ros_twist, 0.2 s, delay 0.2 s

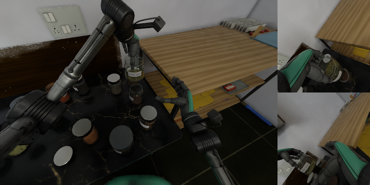R 491 -114 865, 64 77 0, 77 -64 1, 96, tips 15 -20 118, 21 114 119, 4 115 121, -12 115 117, -28 112 96. L 605 21 924, 0 0 -100, -99 14 0, 75, tips 16 -2 126, 22 -93 126, 4 -92 126, -13 -87 122, -27 -90 109. Base. Head 0 36. Camera 193 0 1188, 65 0 -76, 0 -100 0

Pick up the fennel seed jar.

right_twist: {linear: {x: 0.000, y: 0.000, z: 0.000}, angular: {x: 0.00, y: 0.00, z: 0.00}}
right_gripper: {position: 0.096}
right_thumb: {thumb_x: 0.000, thumb_y: 0.000, thumb_z: 0.000}
right_index: {index_x: 0.000, index_y: 0.000, index_z: 0.000}
right_middle: {middle_x: 0.000, middle_y: 0.000, middle_z: 0.000}
right_ring: {ring_x: 0.000, ring_y: 0.000, ring_z: 0.000}
right_little: {little_x: 0.000, little_y: 0.000, little_z: 0.000}
left_twist: {linear: {x: -0.086, y: -0.105, z: -0.012}, angular: {x: 0.00, y: 0.00, z: 0.00}}
left_gripper: {position: 0.060}
left_thumb: {thumb_x: 0.000, thumb_y: 0.000, thumb_z: 0.000}
left_index: {index_x: 0.000, index_y: 0.000, index_z: 0.000}
left_middle: {middle_x: 0.000, middle_y: 0.000, middle_z: 0.000}
left_ring: {ring_x: 0.000, ring_y: 0.000, ring_z: 0.000}
left_little: {little_x: 0.000, little_y: 0.000, little_z: 0.000}
cmd_vel: {linear: {x: 0.000, y: 0.000}, angular: {z: 0.00}}
head: {pan: 0.00, tilt: 0.00}
